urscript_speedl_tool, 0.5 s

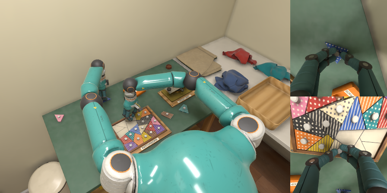R -83 846 636, -3 100 -4, -68 -5 -73, 4, tips 0 -10 144, 12 11 146, -12 10 146. L -262 858 799, 0 100 -5, -6 5 100, 9, tips 0 13 145, 12 -13 147, -12 -13 147. Base. Camera 882, -1 73 68, 100 1 0

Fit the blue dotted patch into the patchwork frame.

speedl(in_tool([0.000, -0.001, -0.001, 0.00, 0.00, 0.00]), a=5) # right
rq_move(244) # right
set_thumb([0.000, -0.015, 0.004]) # right
set_index([0.000, 0.011, 0.002]) # right
set_middle([0.000, 0.014, 0.001]) # right
speedl(in_tool([0.000, -0.005, -0.066, 0.00, -0.01, 0.02]), a=5) # left
rq_move(255) # left
set_thumb([0.000, -0.009, -0.006]) # left
set_index([0.000, 0.003, -0.003]) # left
set_middle([0.000, 0.001, -0.004]) # left
set_base([0.000, 0.000, 0.000])
